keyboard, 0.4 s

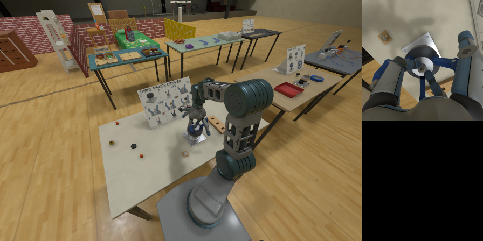R 92 596 524, 0 100 0, 71 0 70, 18, tips 0 -19 157, 108 0 150, 0 19 157, -108 0 150. Base. Head -24 47. Camera 724, 0 73 69, 100 0 0

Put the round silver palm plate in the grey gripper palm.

> f7 x15
